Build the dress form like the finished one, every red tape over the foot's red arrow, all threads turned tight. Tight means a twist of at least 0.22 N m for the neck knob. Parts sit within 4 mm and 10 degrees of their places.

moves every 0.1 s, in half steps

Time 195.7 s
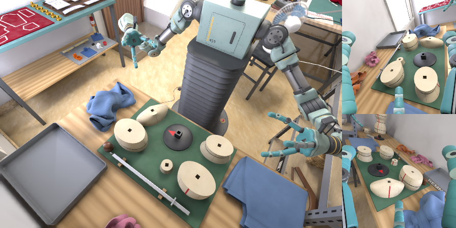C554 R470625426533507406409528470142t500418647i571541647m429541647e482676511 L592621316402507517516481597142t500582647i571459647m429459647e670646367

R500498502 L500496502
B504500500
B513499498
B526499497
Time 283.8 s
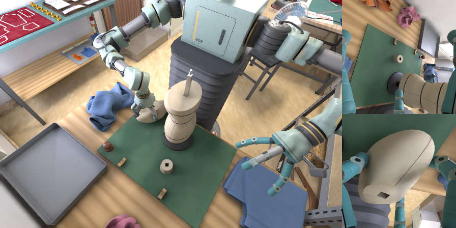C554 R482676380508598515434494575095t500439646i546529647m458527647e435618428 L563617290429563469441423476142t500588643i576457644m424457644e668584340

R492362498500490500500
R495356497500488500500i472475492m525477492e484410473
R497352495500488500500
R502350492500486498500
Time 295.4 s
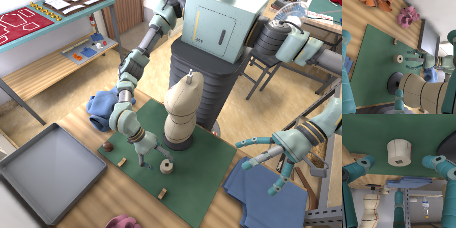C554 R500673316555579474572469562085t500449647i544525646m456525647e464631402 L563617290429563469441423476142t500588643i576457644m424457644e668584340

hold
R503502503
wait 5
R501496502
hold
hold
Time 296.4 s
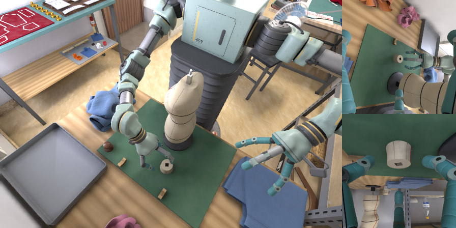C554 R501674316555579474573469562085t500449647i544525646m456525647e465632402 L563617290429563469441423476142t500588643i576457644m424457644e668584340

R511512497t500505500i496498500m504498500
R521528491
R530542487499500498500t500505500i496498500m504498500
R532544485t500505500i496497500m504497500
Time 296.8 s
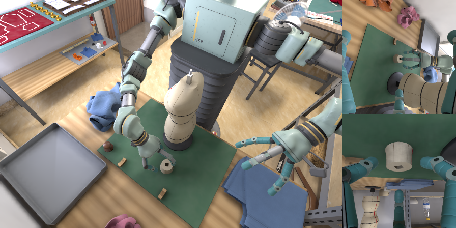C554 R504678314556579474573469562077t500454647i540523647m459524647e468633400 L563617291429563469441423476142t500588643i576457644m424457644e668584340

R530538489t500505500i496497500m504497500
R525530492t500505500i496498500m504497500
Rt500506500i496498500m505498500
Rt500506500i496498500m505498500
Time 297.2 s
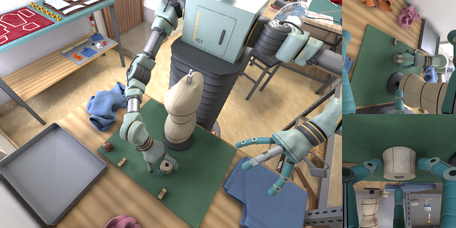C554 R508684312556578474572469562066t500460647i536521647m464520647e472635399 L564617290429563469441423476142t500588643i576457644m424457644e668584340

Rt500506500i496498500m505498500
Rt500506500i496498500m505497500
Rt500501499i500499500m505497500
Ri500499500m504497500
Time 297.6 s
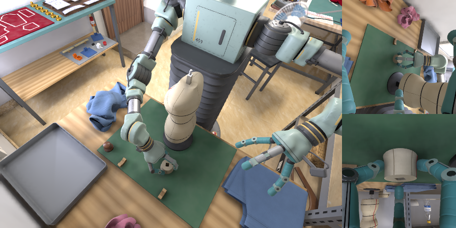C554 R508684312556578474572469562057t500465647i534520647m470518647e473635399 L563617290429563469441423476142t500588643i576457644m424457644e668584340

Rm504497500
Rm505497500
Rm505497500
Rm505497500
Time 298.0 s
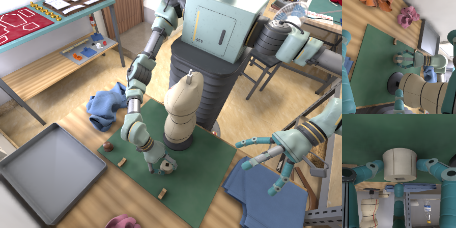C554 R508684312556578474572469562053t500464646i534520647m475514647e473635399 L563617290429563469441423476142t500588643i576457644m424457644e668584340

Rm505497500
Rm505497500
Rm505497500
Rt500504499i494496498m506497497
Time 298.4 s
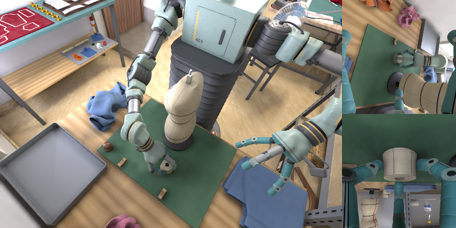C554 R508684312556578474572469562049t500464646i534519647m480511647e473635399 L563617290429563469441423476142t500588643i576457644m424457644e668584340

Rt500515496i481489494m517490491
Rt500524491i470482486m527485482
Rt500526489i467481484m529484480
Rt500525490
Ri469480484
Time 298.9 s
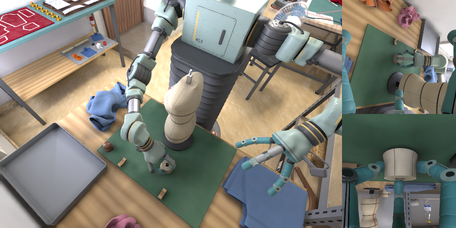C554 R508684312556578473572469562042t500468645i530520646m485508644e473635398 L563617291429563469441423476142t500588643i576457644m424457644e668584340

Ri470478484m524487484
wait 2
R499486504
R499468504i471477484m524487485
R494440509501498502500
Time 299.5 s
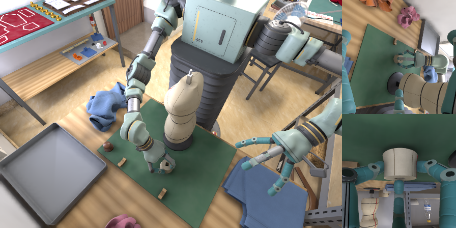C554 R508682312556578473572469562041t500467645i531519646m485508644e472635399 L563617290429564469441423476142t500588643i576457644m424457644e668584340

R486418515501494502500
R476396523501486504500
R468378531501480504500i471476483m523488485
R464366538501472504500e448420487
